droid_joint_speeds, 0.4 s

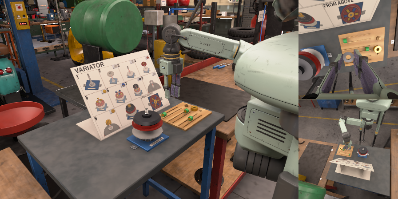R joints 67 110 -70 100 -66 104 40, 675 -100 131, 0 -1 -100, 0 -100 1, 30. Torso joints 568. Camera 11 487 500, 74 -53 -41, -59 -81 -3

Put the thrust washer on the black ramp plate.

[-0.26, 0.20, 0.14, 0.17, 0.27, -0.01, 0.34, 0.84, 0.000]
